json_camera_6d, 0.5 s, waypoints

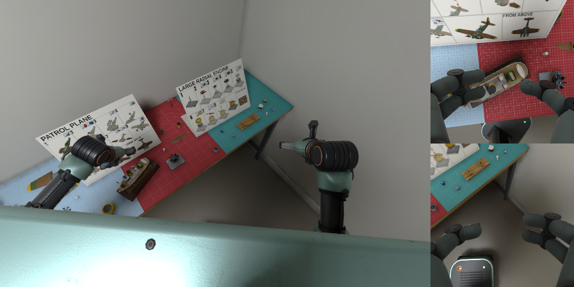R 296 2 631, 10 -11 99, 99 1 -10, 48, tips 0 -34 129, 12 32 130, -12 31 131. L -387 60 720, -16 16 97, 87 -44 21, 41, tips 0 30 130, 12 -28 131, -12 -28 130. Base. Camera 863, 0 -51 -86
{"right": {"position": [0.296, 0.002, 0.631], "rotation": [0.003, -0.994, -0.112, 0.995, 0.015, -0.099], "gripper": 0.048, "thumb": [0.000, -0.034, 0.129], "index": [0.012, 0.032, 0.130], "middle": [-0.012, 0.031, 0.131]}, "left": {"position": [-0.387, 0.060, 0.720], "rotation": [-0.467, -0.882, 0.069, 0.870, -0.444, 0.215], "gripper": 0.041, "thumb": [0.000, 0.030, 0.130], "index": [0.012, -0.028, 0.131], "middle": [-0.012, -0.028, 0.130]}, "base": [0.000, 0.000, 0.000]}

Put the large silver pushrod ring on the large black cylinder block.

{"right": {"position": [0.297, 0.001, 0.632], "rotation": [0.004, -0.994, -0.112, 0.995, 0.015, -0.099], "gripper": 0.048, "thumb": [0.000, -0.033, 0.129], "index": [0.012, 0.032, 0.130], "middle": [-0.012, 0.032, 0.130]}, "left": {"position": [-0.394, 0.067, 0.716], "rotation": [-0.515, -0.854, 0.072, 0.842, -0.488, 0.228], "gripper": 0.041, "thumb": [0.000, 0.030, 0.130], "index": [0.012, -0.029, 0.131], "middle": [-0.012, -0.028, 0.130]}, "base": [0.000, 0.000, 0.000]}
